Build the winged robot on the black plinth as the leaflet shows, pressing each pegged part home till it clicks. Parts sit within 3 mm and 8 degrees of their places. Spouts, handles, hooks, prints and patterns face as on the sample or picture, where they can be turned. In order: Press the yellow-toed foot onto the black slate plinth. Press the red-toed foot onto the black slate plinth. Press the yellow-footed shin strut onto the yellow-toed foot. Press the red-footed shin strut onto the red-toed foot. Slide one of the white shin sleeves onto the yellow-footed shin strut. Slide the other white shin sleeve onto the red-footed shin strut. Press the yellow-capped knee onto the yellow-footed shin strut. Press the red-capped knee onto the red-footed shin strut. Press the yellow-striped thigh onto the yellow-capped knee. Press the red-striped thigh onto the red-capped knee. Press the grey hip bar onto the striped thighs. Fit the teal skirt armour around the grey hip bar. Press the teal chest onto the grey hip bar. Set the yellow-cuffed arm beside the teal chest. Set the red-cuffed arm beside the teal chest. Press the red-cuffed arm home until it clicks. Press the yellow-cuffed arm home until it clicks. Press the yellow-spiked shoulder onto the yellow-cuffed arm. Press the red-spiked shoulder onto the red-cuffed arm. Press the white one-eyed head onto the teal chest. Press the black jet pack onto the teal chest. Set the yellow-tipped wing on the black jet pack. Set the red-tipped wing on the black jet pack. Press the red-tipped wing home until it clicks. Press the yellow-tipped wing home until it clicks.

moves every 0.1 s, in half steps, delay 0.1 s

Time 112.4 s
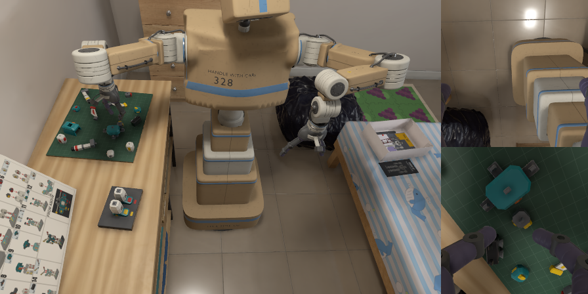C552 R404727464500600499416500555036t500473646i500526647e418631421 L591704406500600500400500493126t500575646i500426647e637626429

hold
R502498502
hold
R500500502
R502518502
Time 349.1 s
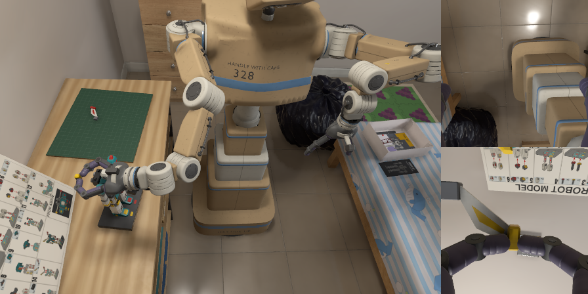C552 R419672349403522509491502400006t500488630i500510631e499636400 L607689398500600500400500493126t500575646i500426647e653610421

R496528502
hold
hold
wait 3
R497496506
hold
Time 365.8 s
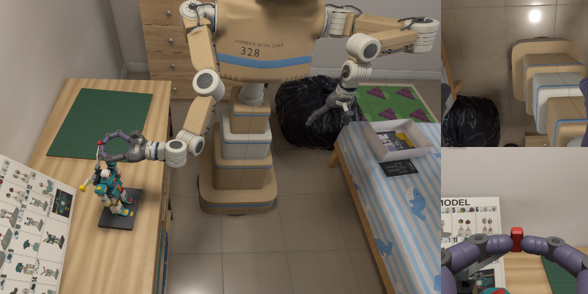C552 R421678385400500508508500600006t500490630i500513630e502657438 L615689433500600500400500493126t500575646i500426647e661610456

R498496504
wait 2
R499498506
R497500506
R497504506
R498508504
R498508504
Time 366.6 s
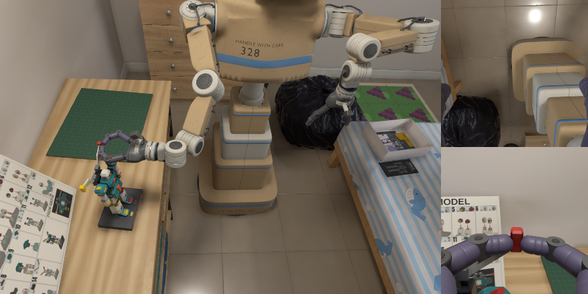C552 R421679385400500508508500600006t500490630i500513630e502658438 L615689433500600500400500493126t500575646i500426647e661610456

R498508504
hold
hold
hold
R500486504
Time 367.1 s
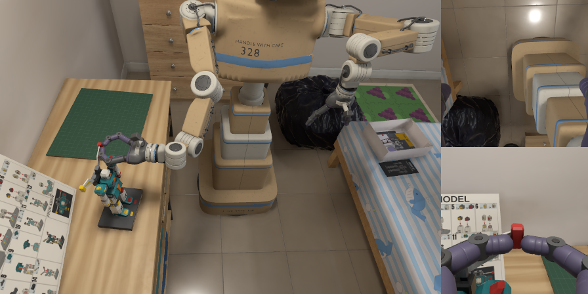C552 R421680385400500508508500600006t500490630i500513631e501660438 L615689433500600500400500493126t500575646i500426647e661611456

R501478506
R501480506
hold
R498496504
hold
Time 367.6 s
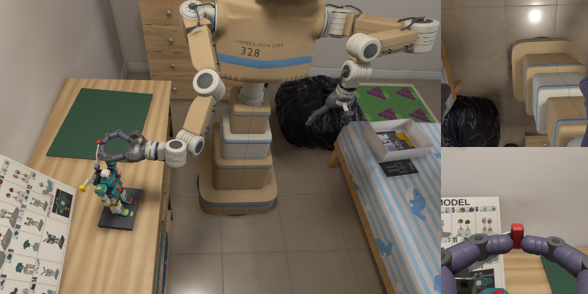C552 R421678385400500508508500600006t500491630i500513631e502657438 L615689433500600500400500493126t500575646i500426647e661610456

hold
R499498506500502496500
R498500504499504494500
R498504504
R498510504
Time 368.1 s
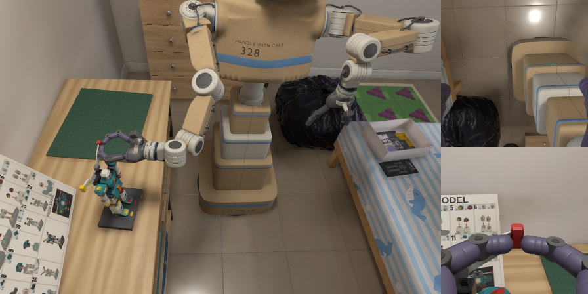C552 R421678385400502510510500600006t500491630i500513631e502657437 L615689433500600500400500493126t500575646i500426647e661610456

R501512506
R501510506
R500506504
hold
hold
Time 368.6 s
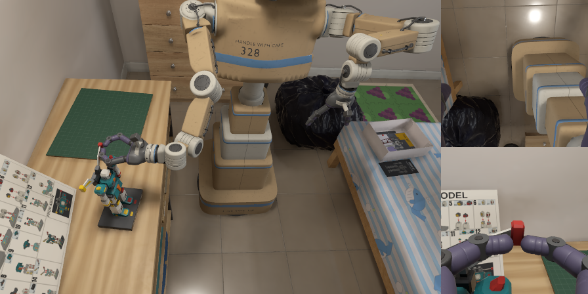C552 R421682385400502510510500600006t500491630i500514631e500659438 L615689433500600500400500493126t500575646i500426647e661610456

hold
R499486506
R499478506
R498480504
R500490504
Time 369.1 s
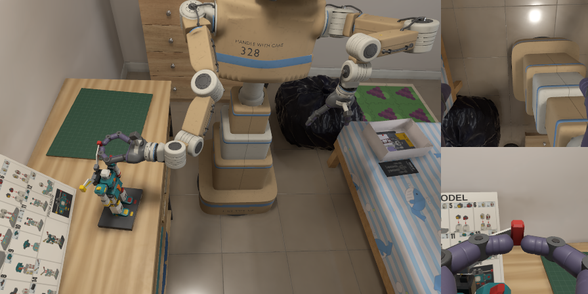C552 R421679385400502510510500600006t500491630i500514631e501658437 L615689433500600500400500493126t500575646i500426647e661611456

hold
hold
R494488521500502496500
R489482537499502490500
R487502557498502478500
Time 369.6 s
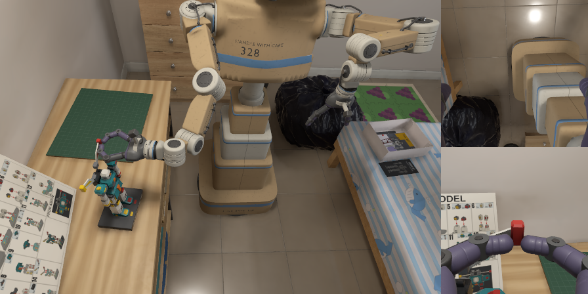C552 R420678387401504510510500599006t500491630i500514631e503656437 L615689433500600500400500493126t500575646i500426647e661611456

R486528569499502466500
R486542569499500460500
R486546565498500458500
R487544559498502458500
R487540557498504458500e480434504
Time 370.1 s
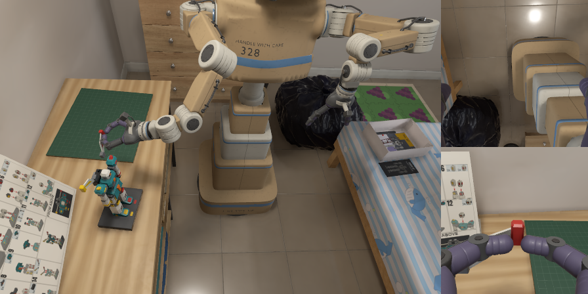C552 R417687403407534510510498599006t500491630i500514631e508630436 L615689433500600500400500493126t500575646i500426647e661611456

R485538556498502458500e484448505
R487536555499502460500e476454504
R486534553499502460500e466462501
R484534552496502458500e460468499
R484534552496502458500e458476498
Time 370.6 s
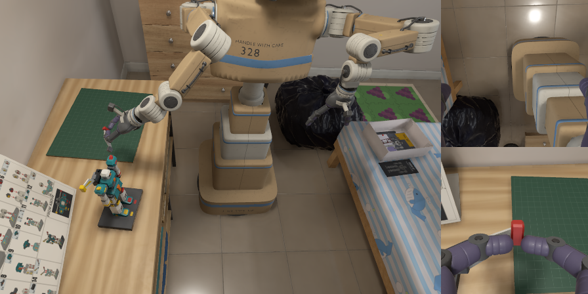C552 R414699417425565511510496599006t500491630i500514631e502615437 L615689433500600500400500493126t500575646i500426647e661611456

R486536551498500458500e447484494
R486536551498500458500e437492493
R486536551496500458500e429498494
R486538549497500460500
R486540551497500460500
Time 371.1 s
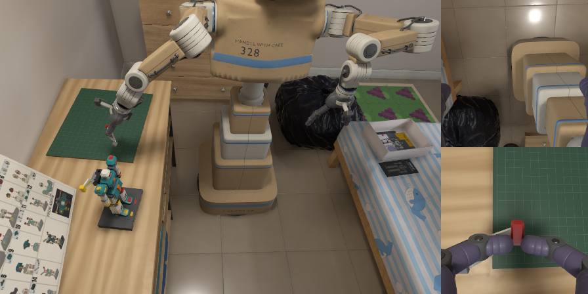C552 R411710430454588509509495599006t500491630i500514631e488612436 L615689433500600500400500493126t500575646i500426647e661611456

R486544547497500460500
R488552547496500458500
R487560541497500460500
R489568535497500460500
R492576525497500460500
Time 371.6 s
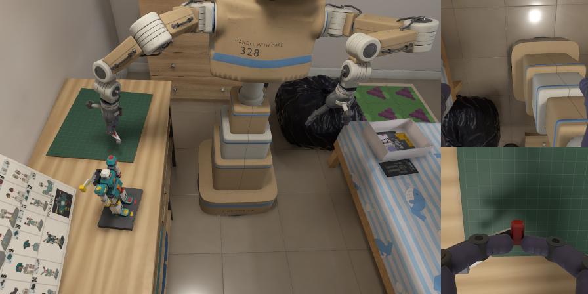C552 R408725441489599506507494600006t500491630i500514631e460614439 L615689433500600500400500493126t500575646i500426647e661611456

R495576514495500466500
R499566508496500478500
R501548506e475552510
R502524504e496532498
hold
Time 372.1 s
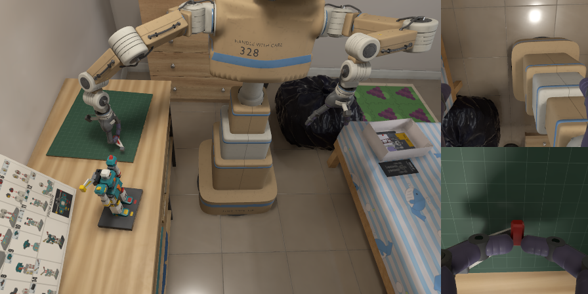C552 R408742444510599505506495600006t500491630i500513631e440630447 L614689433500600500400500493126t500575646i500426647e661611456

hold
R502498502
hold
R502498500502500498500
R502500500504500496500e496518500
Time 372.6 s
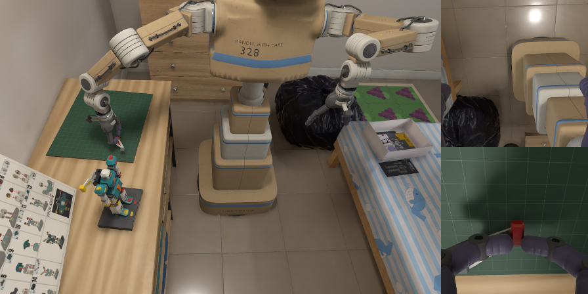C552 R408743443509599504506495600006t500491630i500514631e440632447 L614689433500600500400500493126t500575646i500426647e661611456

R502504502504500498500e500522496
R502508502e502520496
R502510502e502520498
R502508502e500518498
R502510502e500518500
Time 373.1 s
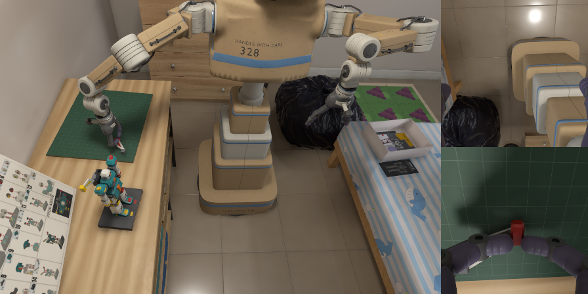C552 R408745443511599507506493600006t500491630i500513631e440636447 L615689433500600500400500493126t500575646i500426647e661611456

R502510502e502518500
Re500516498
hold
hold
hold
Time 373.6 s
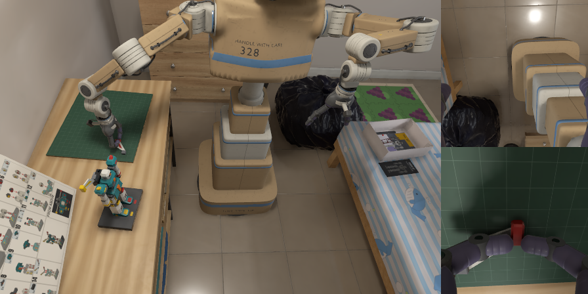C552 R408747443511599506506493600006t500491630i500514631e440640447 L615689433500600500400500493126t500575646i500426647e661611456

hold
hold
R504496500
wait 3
Rt500503498i500496498
Rt500501500i500499500
Rt500498500i500502500
Rt500496500i500504500
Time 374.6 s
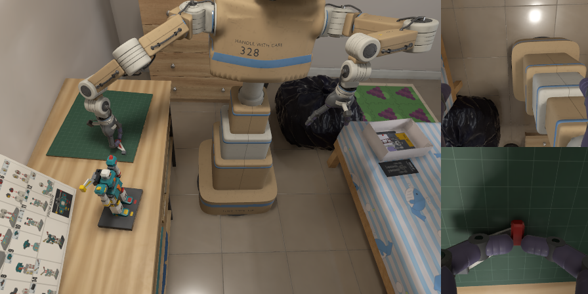C552 R408747443511599506506493600006t500491630i500514631e441640446 L615689433500600500400500493126t500575646i500426647e661611456

Rt500491500i500506500
Ri500503500
hold
hold
hold
hold
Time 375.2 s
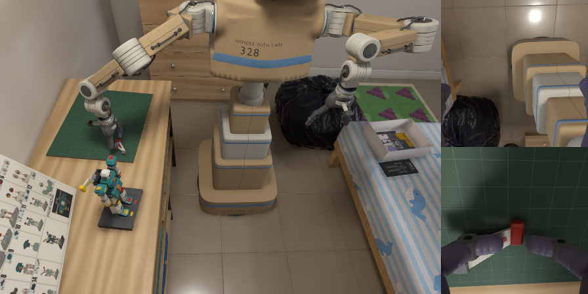C552 R408747443511599506506493600019t500482630i500518631e441640446 L615689433500600500400500493126t500575646i500426647e661611456

R500474502496500504500
R498452502493500511500t500499501i500501500
R496448504491500515500
R497460506491500515500t500499500
R497476506495500510500
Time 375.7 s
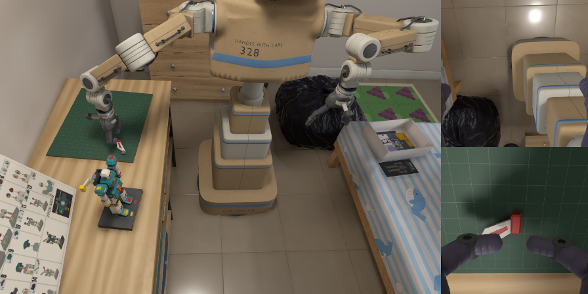C552 R407739443503600501506498600021t500481630i500519631e445633443 L615689433500600500400500493126t500575646i500426647e661611456

R498488504498500504500
R500496502
hold
hold
hold
R502520502
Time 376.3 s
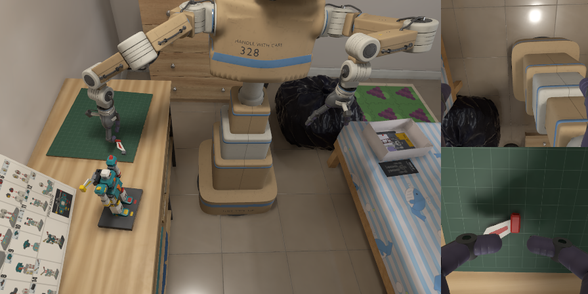C552 R406738443500600500506500600022t500480630i500519631e447631442 L614689433500600500400500493126t500575646i500426647e661611456

R502542502
R502546502
R502534502
R502518504
hold
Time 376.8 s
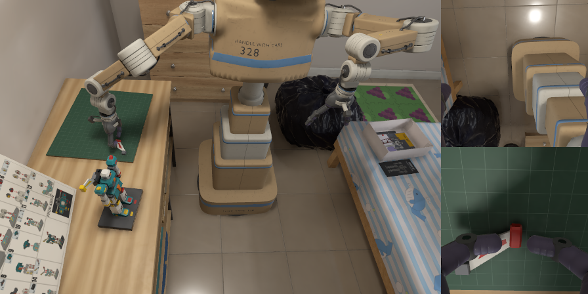C552 R406747443500600500506500600022t500480630i500519631e446638443 L614689433500600500400500493126t500575646i500426647e661611456

hold
Rt500505500i500495499
Ri500495500
Rt500505500i500495500
Rt500503500i500495500
